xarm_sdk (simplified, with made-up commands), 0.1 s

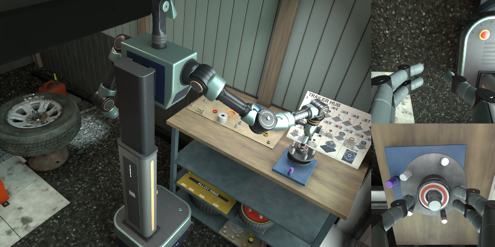R 436 -671 993, 1 -1 -100, 100 5 0, 59, tips 0 -38 146, 12 38 147, -12 38 147. L 105 330 594, -2 12 -99, -8 -99 -12, 30, tips 0 24 145, 12 -23 147, -12 -23 147. Base. Camera -915 -857 2028, 64 45 -62, 61 -79 6
right.set_servo_cartesian([435.9, -671.5, 993.3, 179.7, 0.6, 93.1])
right.set_gripper_position(397)
right.move_thumb(0.0, -38.3, 145.6)
right.move_index(11.5, 37.8, 146.5)
right.move_middle(-11.5, 37.7, 146.7)
left.set_servo_cartesian([104.6, 329.8, 593.9, -173.0, 1.6, -4.6])
left.set_gripper_position(199)
left.move_thumb(0.0, 24.0, 145.4)
left.move_index(11.5, -22.7, 146.7)
left.move_middle(-11.5, -22.7, 146.7)
base.move(0.0, 0.0, 0.0)

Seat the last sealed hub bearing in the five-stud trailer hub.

right.set_servo_cartesian([435.8, -671.5, 1006.5, 179.7, 0.6, 93.1])
right.set_gripper_position(400)
right.move_thumb(0.0, -38.6, 145.6)
right.move_index(11.5, 37.7, 146.6)
right.move_middle(-11.5, 38.9, 146.7)
left.set_servo_cartesian([104.7, 329.9, 593.8, -173.1, 1.5, -4.6])
left.set_gripper_position(200)
left.move_thumb(0.0, 24.3, 145.5)
left.move_index(11.5, -23.0, 146.8)
left.move_middle(-11.5, -23.0, 146.8)
base.move(0.0, -0.1, 0.0)
